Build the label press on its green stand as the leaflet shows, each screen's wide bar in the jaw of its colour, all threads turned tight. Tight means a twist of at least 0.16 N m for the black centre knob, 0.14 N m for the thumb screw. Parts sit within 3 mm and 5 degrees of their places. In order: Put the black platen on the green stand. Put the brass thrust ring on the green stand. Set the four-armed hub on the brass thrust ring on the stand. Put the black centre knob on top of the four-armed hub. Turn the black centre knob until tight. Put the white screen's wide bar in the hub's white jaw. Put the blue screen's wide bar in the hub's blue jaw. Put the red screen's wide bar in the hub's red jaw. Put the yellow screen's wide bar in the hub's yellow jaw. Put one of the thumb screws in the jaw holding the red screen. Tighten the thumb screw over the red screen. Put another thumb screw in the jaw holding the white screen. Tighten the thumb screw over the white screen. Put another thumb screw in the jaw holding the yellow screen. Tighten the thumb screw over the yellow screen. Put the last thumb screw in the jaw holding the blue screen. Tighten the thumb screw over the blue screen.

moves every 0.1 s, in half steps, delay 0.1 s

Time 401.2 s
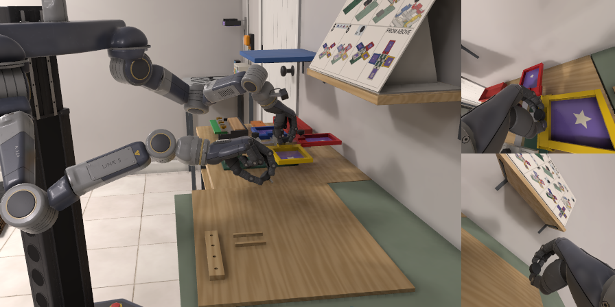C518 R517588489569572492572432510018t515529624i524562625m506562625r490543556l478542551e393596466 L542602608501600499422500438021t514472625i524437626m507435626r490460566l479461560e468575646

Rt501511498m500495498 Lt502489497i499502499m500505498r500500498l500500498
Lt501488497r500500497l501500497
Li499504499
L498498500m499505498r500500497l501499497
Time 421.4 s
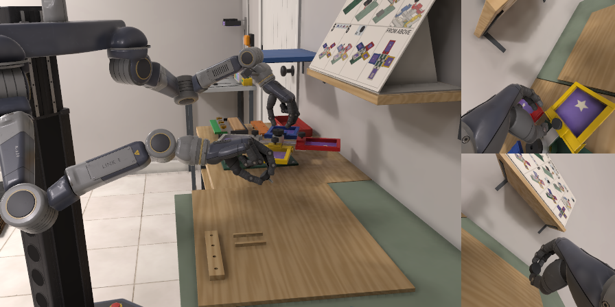C518 R517588489569572492572432510018t515529624i524562625m507561625r490543556l478542551e393596466 L539588610500600499407500538034t515478624i524429625m506428625r490460566l479461560e455569659

L488496501500464502500
L490500499500464500500e502496500
L490504499500464500500e504496500
L492506501502464500500
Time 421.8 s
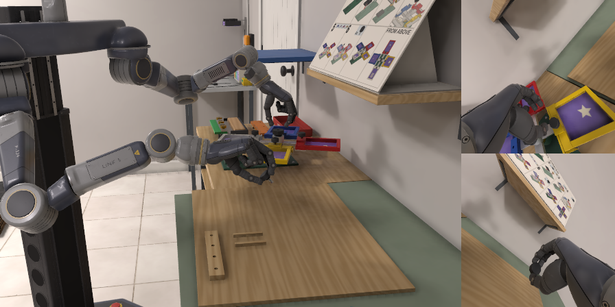C518 R517588489569572492572432510018t515529624i524562625m507561625r490543556l478542551e393596466 L537588610499600499401500511034t515478624i524429625m506428625r490460566l479461560e455568659

Rt502512497i499494498m499496498 L492508499502464500500
L494510499500464500500
L494510501500462500500
L492510501500462500500
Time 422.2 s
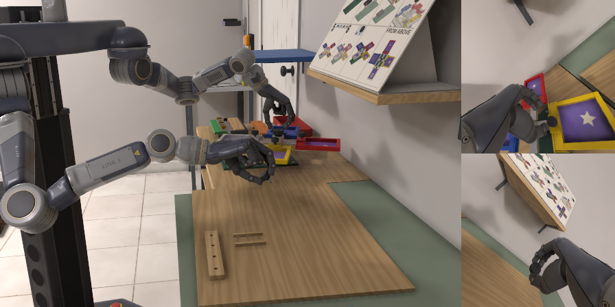C518 R517588489569572492572432510018t516529624i524563625m506562625r490543556l478542551e393596466 L536591610500600499401500483034t515478624i524429625m506428625r490460566l479461560e458569657

L492508499500464500500e521498487
L492508499500464502500e523494487
L494508501502464502500
L494510501502464500500
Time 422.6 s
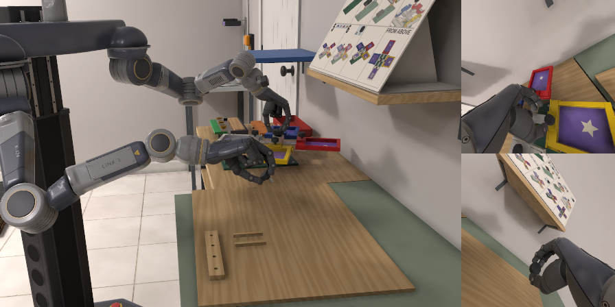C518 R517588489569572492572432510018t516529624i524563625m506562625r490543556l478542551e393596466 L535593610499600499410499457034t515478624i524429625m506428625r490460566l479461560e462569654

L494508499500468500500
Rt500511497m500496499 L494506499500472500500
L494504501500480500500
L494502501500488500500
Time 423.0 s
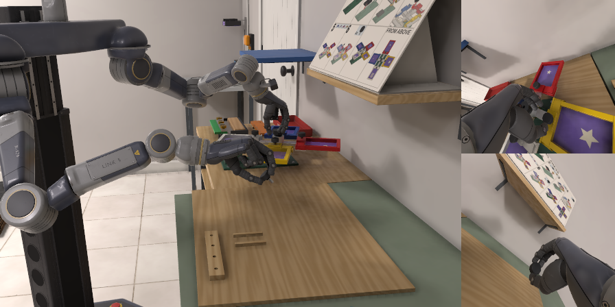C518 R517588489569572492572432510018t515529624i524563625m506562625r490543556l478542551e393596466 L534595610499600499420499439034t515478624i524429625m506428625r490460566l479461560e466571651

L496500500500494500500
L498498498
hold
hold
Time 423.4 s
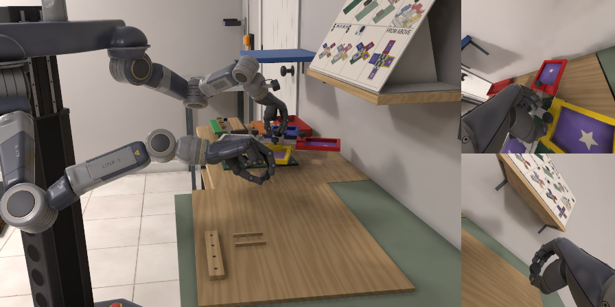C518 R517588489569572492572432510018t515529624i524563625m506562625r490543556l478542551e393596466 L534595610499600499422499437034t515478624i524429625m506428625r490460566l479461560e466571650

L498504498
L500512496502502500500
L499522494e500504498
L499528494t500497500i500503500m500504500
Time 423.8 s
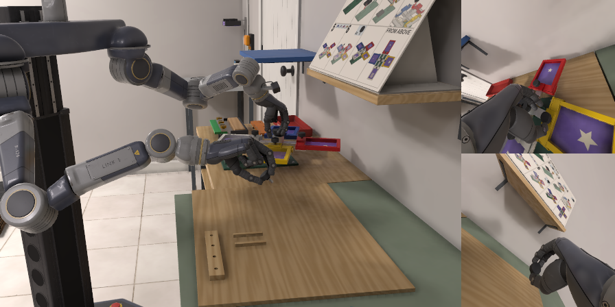C518 R517588489569572492572432510018t515529624i524563625m506562625r490543556l478542551e393596466 L535598609499600500422499438034t515478624i524429625m506428625r490460566l479461560e466572650

L500522496t500496500i500504500m500505500
L498512498m500505500
Lt500497500i500504500m500505500
Lt500502500i500504500m500505500
